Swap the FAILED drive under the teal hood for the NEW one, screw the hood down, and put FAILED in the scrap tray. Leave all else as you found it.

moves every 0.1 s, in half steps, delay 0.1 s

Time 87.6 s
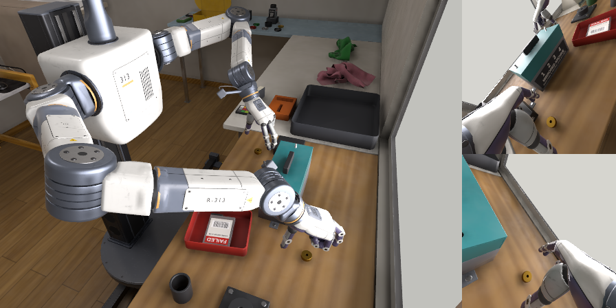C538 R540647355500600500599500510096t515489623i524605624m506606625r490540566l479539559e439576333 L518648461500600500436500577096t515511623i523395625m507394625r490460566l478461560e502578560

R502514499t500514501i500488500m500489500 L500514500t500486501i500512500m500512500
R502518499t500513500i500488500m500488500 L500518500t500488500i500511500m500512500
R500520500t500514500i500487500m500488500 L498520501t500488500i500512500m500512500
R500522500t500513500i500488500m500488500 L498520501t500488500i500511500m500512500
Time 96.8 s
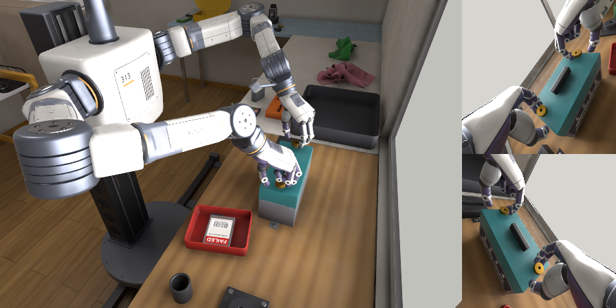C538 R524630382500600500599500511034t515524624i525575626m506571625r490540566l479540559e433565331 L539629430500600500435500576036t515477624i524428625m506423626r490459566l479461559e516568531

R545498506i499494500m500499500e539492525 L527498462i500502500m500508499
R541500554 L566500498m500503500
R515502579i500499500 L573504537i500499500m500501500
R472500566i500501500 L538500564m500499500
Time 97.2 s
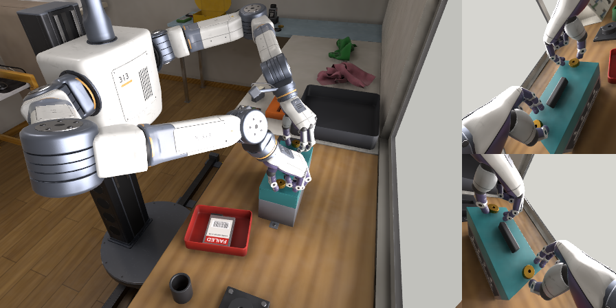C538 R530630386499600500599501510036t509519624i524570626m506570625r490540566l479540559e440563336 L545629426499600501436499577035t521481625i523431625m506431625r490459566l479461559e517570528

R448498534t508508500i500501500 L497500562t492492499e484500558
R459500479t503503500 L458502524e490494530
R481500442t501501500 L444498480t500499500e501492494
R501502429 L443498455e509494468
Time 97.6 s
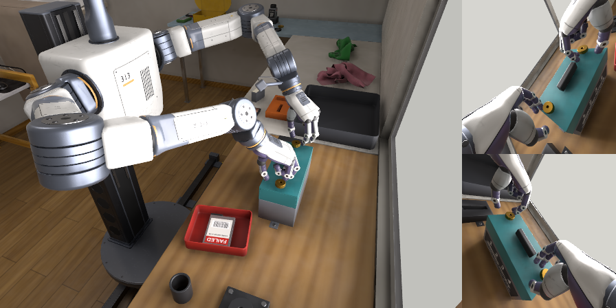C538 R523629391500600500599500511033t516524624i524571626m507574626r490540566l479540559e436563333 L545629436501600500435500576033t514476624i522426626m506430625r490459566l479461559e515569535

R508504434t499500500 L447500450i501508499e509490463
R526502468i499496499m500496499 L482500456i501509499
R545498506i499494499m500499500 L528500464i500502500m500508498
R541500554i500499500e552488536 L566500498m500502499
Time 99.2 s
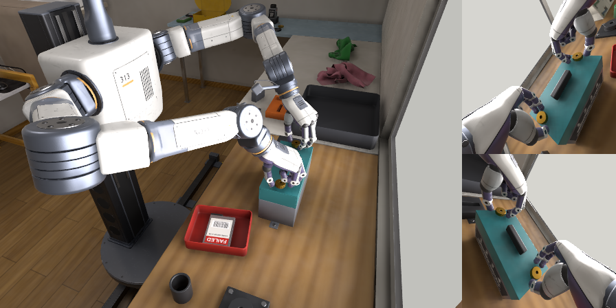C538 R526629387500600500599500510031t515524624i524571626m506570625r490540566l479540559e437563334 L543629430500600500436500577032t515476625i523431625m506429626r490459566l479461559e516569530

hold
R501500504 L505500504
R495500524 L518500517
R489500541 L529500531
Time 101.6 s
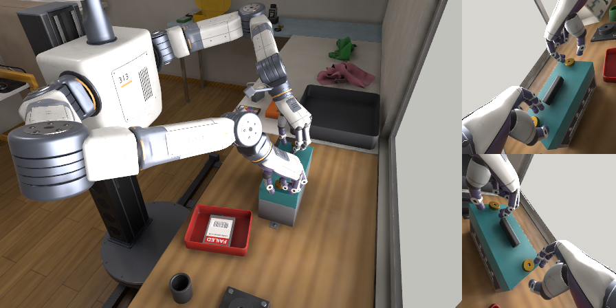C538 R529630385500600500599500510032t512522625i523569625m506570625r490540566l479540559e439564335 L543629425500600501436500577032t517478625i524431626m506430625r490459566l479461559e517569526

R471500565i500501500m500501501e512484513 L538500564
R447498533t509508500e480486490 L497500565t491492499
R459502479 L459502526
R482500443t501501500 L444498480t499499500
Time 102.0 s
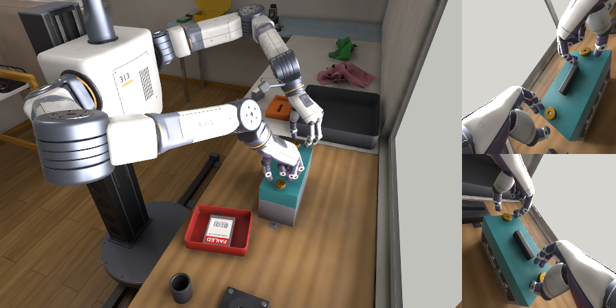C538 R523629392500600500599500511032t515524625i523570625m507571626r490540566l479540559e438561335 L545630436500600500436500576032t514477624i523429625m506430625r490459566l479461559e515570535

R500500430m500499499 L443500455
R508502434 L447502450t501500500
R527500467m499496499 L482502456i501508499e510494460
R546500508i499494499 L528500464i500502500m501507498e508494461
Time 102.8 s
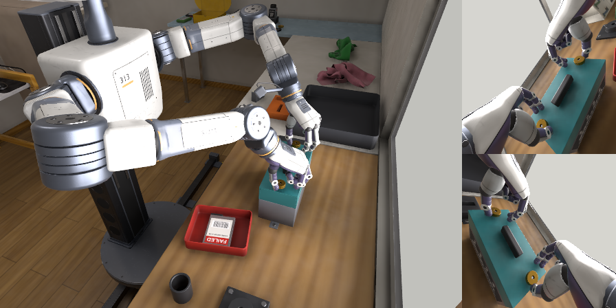C538 R527629392500600500599500511034t513520625i523570625m506570625r490540566l479540559e441561337 L548629431500600501436500576035t517480625i524430625m506430625r490459566l479461559e516569530

R459502479t503504499 L459502526
R481502442t500501500 L444500480t499499500
R501500429 L443500455t501500500
R509502436t499499500m499494499 L447502450
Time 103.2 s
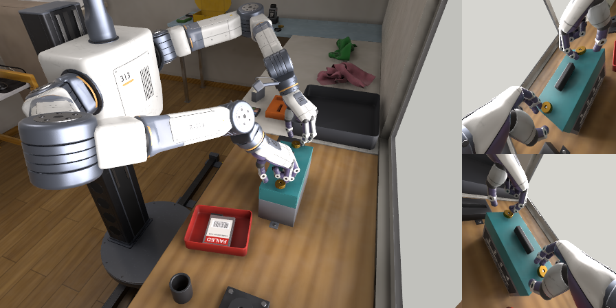C538 R523629387500600500599500511035t516524624i524572625m507576626r490540566l479540559e434562332 L542630433501600500435501576036t514477624i523421626m506430625r490459566l479461559e515569533

R526500468i499495500m500496499 L481500455i500508499m501503500
R545500506i500494500m500499500e539496525 L525500463i500502500m501507499
R541500554i500499500 L566500498
R516502581 L575504536i500499500m500501500
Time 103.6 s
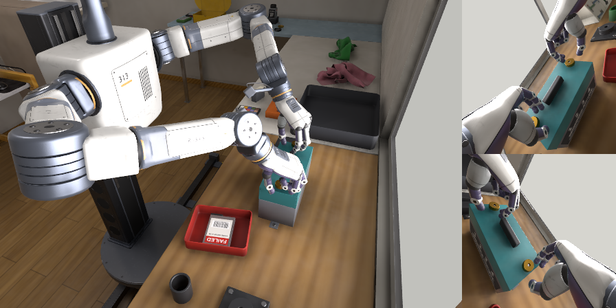C538 R528629383500600500599500510031t515523624i524569626m506570625r490540566l479540559e439562335 L541629425500600500436500577031t515477624i524431625m507430625r490459566l479461559e517570526

R471500567 L538500564t498499500m500499500e487504552
R447498533t508508500 L498500564t491492499e482496562
R459500479 L458502524t497496499
R485500446t501501500 L448500481t500499500
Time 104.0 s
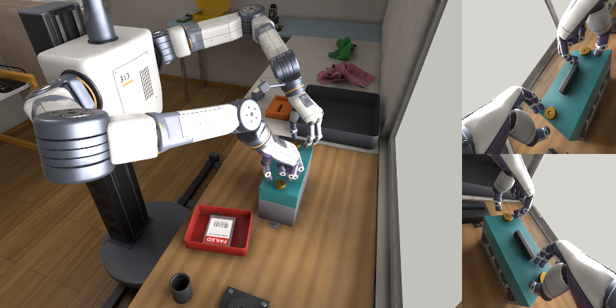C538 R523630393500600500599500511032t515523624i524570626m506570625r490540566l479540559e438561335 L547630436500600500436500577033t514477624i524430625m507429625r490459566l479461559e515570535

R512502456e490500493 L473498461
R525504481 L494500462i501507499
R520498503m500496499 L508500481i500508499m500501500
Rm500499500 Li500502500
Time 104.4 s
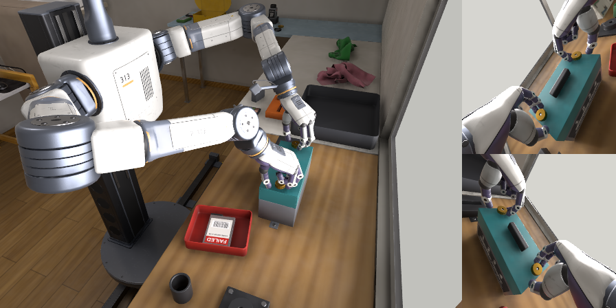C538 R526630387500600500599500511032t515523624i524571626m506570625r490540566l479540559e438561335 L543630429500600500436500577032t515477625i524430625m507429625r490459566l479461559e516569530

hold
Li500499500
Li500499500
hold
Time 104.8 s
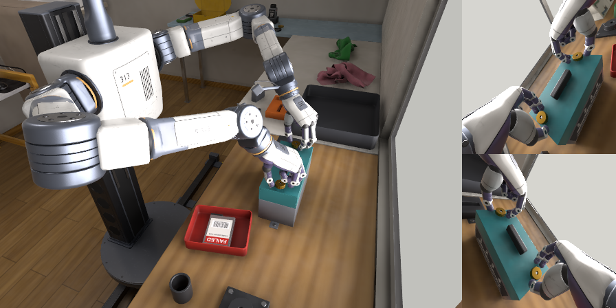C538 R526630387500600500599500510032t515523624i524571626m506570626r490540566l479540559e438561335 L543630429500600500436500577032t515477625i524430625m507430625r490459566l479461559e516569530

R497500500
R488500497
R477500493
R481500472
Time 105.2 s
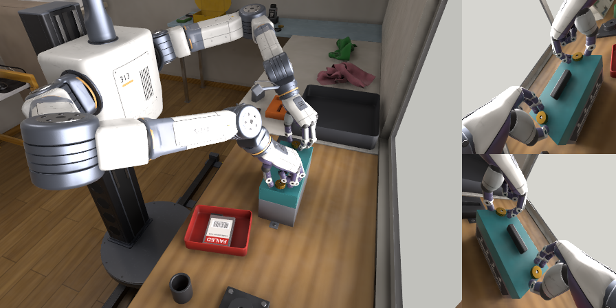C538 R525630387500600500599500510032t515523624i524571626m506570626r490540566l479540559e436561334 L543630430500600500436500577032t515477625i524430625m507430625r490459566l479461559e516569530

R497502457
R526502468i499495499m500498499
R547502502i499493499 L500500497
R540500550i500498500e552492536 L502500499
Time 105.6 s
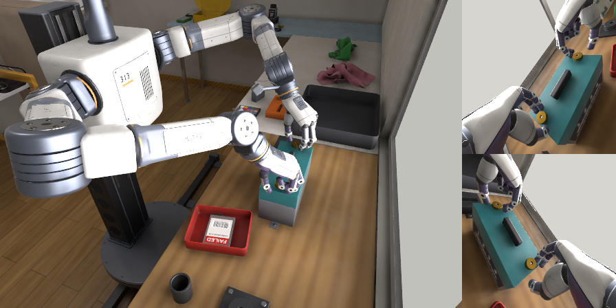C538 R526630381500600500599500510032t516523624i524571625m506570625r490540566l479540559e436563334 L543630429500600500436500577032t515477625i524430625m507430625r490459566l479461559e516569530

R513502580e544484535
R470500566i500501500
R445498534t508509500
R456500478
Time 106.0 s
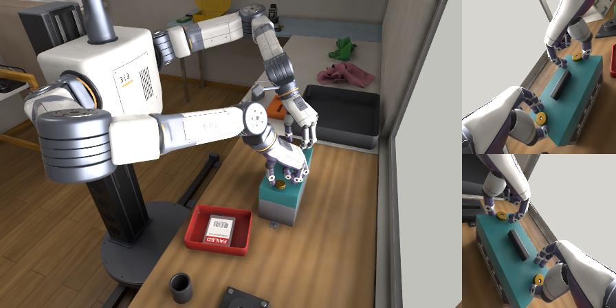C538 R525630393500600500599500511032t515522625i524570625m506570625r490540566l479540559e440561336 L544630430500600500436500577032t515477625i524430625m507430625r490459566l479461559e516569530

R486500448t500501500
R513502458
R527504482
R521502501m499495499
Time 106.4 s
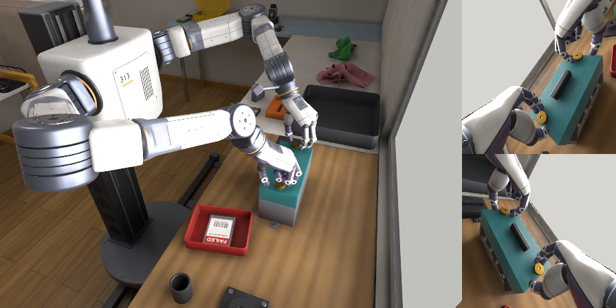C538 R524630387500600500599500511033t515524625i524572625m506572626r490540566l479540559e437562334 L544630429500600500436500577032t515477625i524430625m507430625r490459566l479461559e516569530

R511500504i500499500
Rm501500500
Rm501501500
Rm500501500
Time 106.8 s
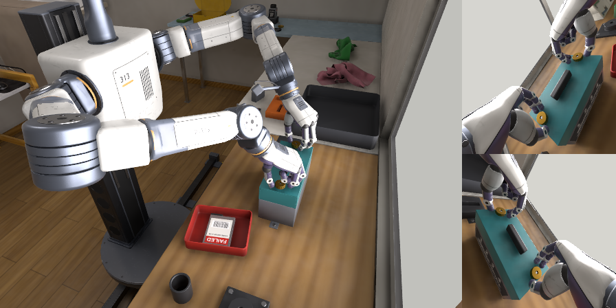C538 R526630387500600500599500510031t515524625i524570625m506570625r490540566l479540559e438562335 L543630429500600500436500577032t515477625i524430625m507430625r490459566l479461559e516569530

Rt500505500i500495500m500495500 Lt500494500i500504500m500505500
Rm500495500
Rt500505500i500495500m500495500 Lt500495500i500505500m500505500
Rt500500499i500495500m500495500 Lt500500499i500505500m500505500
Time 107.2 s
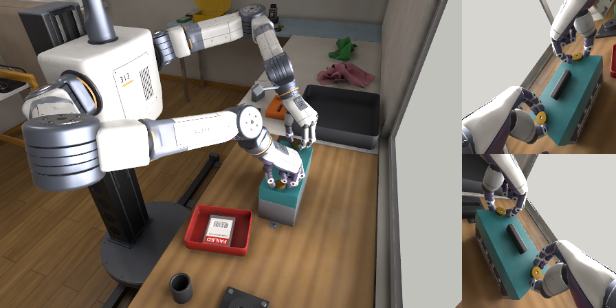C538 R526630387500600500599500510023t515527625i524565625m507565625r490540566l479540559e438562335 L543630430500600500436500577023t515472625i524434625m507435625r490459566l479461559e516569530

Ri500495500m500495500 Li500505500m500505500
Ri500494500m500499500 Lt500498500i499500500m500501500
Rt500507499i499498499m500499499 Lt501491498i499501499m500502498r500500499l500500499
Rt501513498i499497498m499497498r500500497l500500498 Lt501486497i499504499m499504498r500500497l500500497
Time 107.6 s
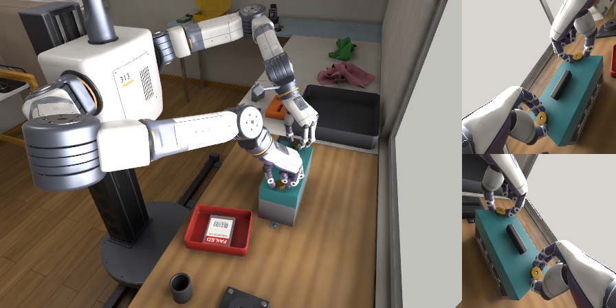C538 R526630387500600500599500510021t515526624i524562626m507563625r490540566l479540559e438562335 L544630429500600500436500577021t515472624i523436625m507436626r490459566l479461559e516569530

Lt501489497i500504499
Rt501510498r500500497l501500497 Li500505499r500500497l501499497
R502500499500518500500i499496499m500496499r500500497e506488508 L500500500500518500500r500500497
R502500499500548500500r500500497l501500498 L500500500500548500500l501499498
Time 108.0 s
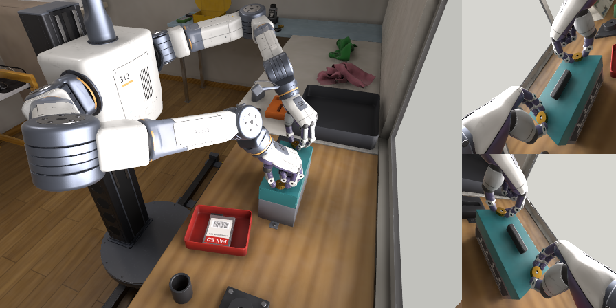C538 R526630387500600500600500507019t515528624i524563625m506563625r490540562l479540556e438561335 L543630430500600500438500579019t515471624i524436625m506437625r490459562l479460555e516570530

R500500500500574500500i499495499r500500497l500500498 L500500500500572500500r500500497l500500498
R501500502500584500500 L503500500498582501500
R503500500500586500500t502511497m500495497r500501497l500500498e552482549 L502500499500586500500t498491498r500499497l500500498e508556491
R502502499500590500500t503512497i499494498m500494497l500501498 L500500500500590500500
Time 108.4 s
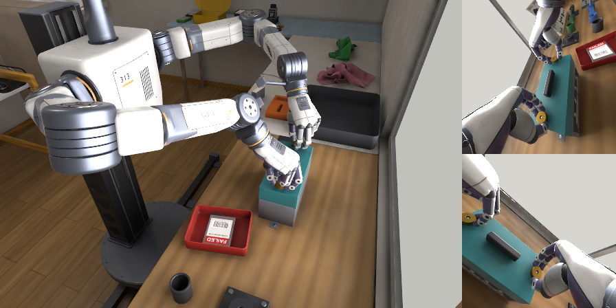C538 R526630387500600501590500456019t513528624i524562625m506563625r490540559l479540554e445558342 L544630430500600500485500599018t518470624i524436626m505438625r490459559l479460553e517577531

R500502500500594500500t504514496m500494497r500501498l500501498 L500502500500596500500t496490497i499506498m501503498r500499498l500499498
R500502500498596501500m500494498r500501498l500501498e562496568 L500502500498598501500t496489497m501504498
R500502500498598501500t506514496 L499502498500600500500t495488497i499508498m501505498r499499499l500499499
R500500500498600501500t507513497r499501499l500501499 L497502500500600500500
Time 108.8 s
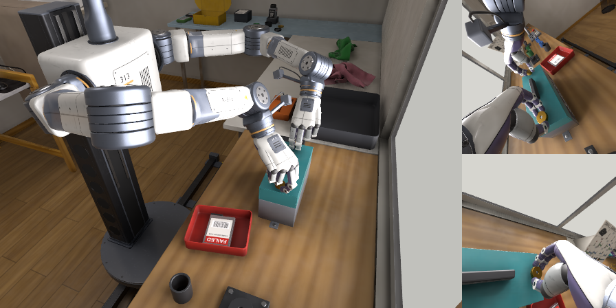C538 R526630387500600500546500411018t511529624i524561625m507563625r490542556l478541551e457557354 L544630429500600500548500588018t519470624i524435626m506438625r490458557l478459551e519585520

R500502500500596500500e550518563 L497502500500596500500t493488496i499508497r500499499
R500502500501564502500 L498500501500566500500i499507498r500499499
R498500501501528502500t509514497m499492497r500501500
R496500501 L497500502502508499500
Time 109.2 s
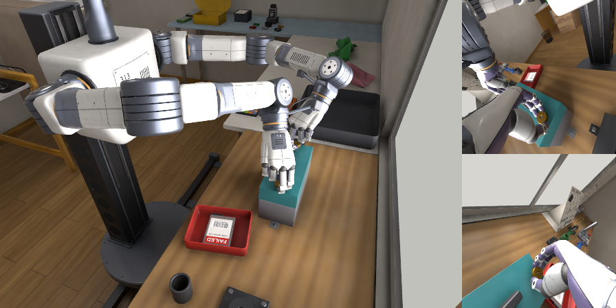C538 R527630387500600500502500400017t514529624i524559624m507564625r490542556l478542551e463560362 L544630429500600499582501558018t514470624i524436625m506439624r490457556l478459551e520586506

R496500501500502500500
hold
Lt499487496m500502499
Rt502507498i499499499m500495498 Lt500493499i499504499m500501500
R496502501t500501500i500499500m500499500 Lt500499500i500501500m500501500
R496496501t500498500i500502500m500502500 L498494504t500502500i500498500m500498500
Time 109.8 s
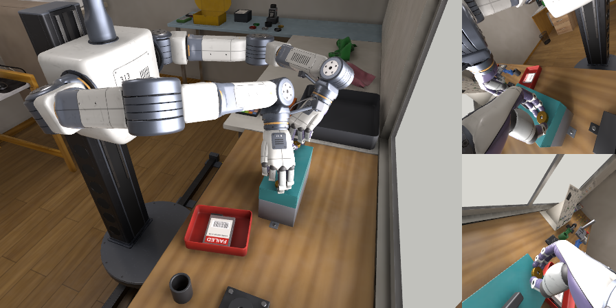C538 R527630387500600500501500400019t515528624i524560624m507564625r490543556l478542551e464560362 L544630429500600499582501557019t514471624i524435626m506439625r490457556l478459551e520586506

R496480501t500496500i500504500m500504500 L498478504t500504500i500496500m500496500
R493454500t500492500i500511500m500509500r500499502l500499501 L495454506t500508500i500491500m500489500r500501502l500501501e502474509
R483424500t500480500i500524500m500520500l500498504 L490426513t500520500i500480500m501475500r500502504l500501503e501460514
R472404499t500480500i500524501m500520500r500498506l501497504e466426498 L481406522t501521500i500480500m500477500r500501503e499452528
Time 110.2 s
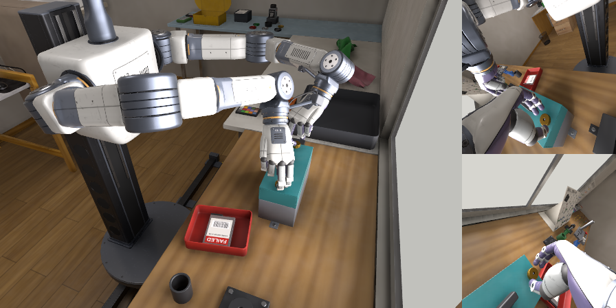C538 R525622387500600500501500400042t515518625i524574625m507576626r490542558l478541553e462556362 L543622430500600500582500557042t514481625i524424626m506425625r490458558l478460552e520582507

R458392497r500499504l501499505e454406502 L473392531t501514500m500486500r500501506l501501505e498450537
R455392497i500505500e448402504 L469392536e495452536
R458406497r500500502l500501503e451424502 L471406535r500501504l500500503e494460532
R470434497r500500502l500500502e464444505 L480432523r500500502l500500502e496470521
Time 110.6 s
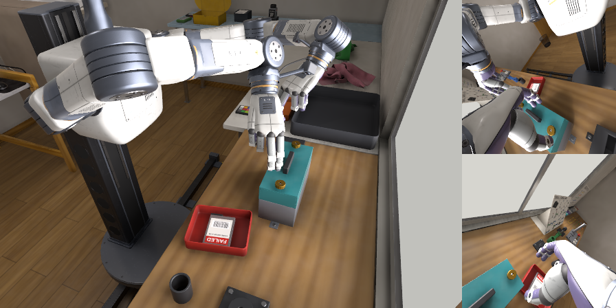C538 R517602386501600500501500400070t515504624i524589625m507589625r490541562l478539558e452539362 L537602437501600500582500557070t515495625i524411626m506411625r490460564l478460557e519572514

R486468498r500500502 L490466510r500500502l500500502
Rr500500502l501500501
Rr500500502
hold
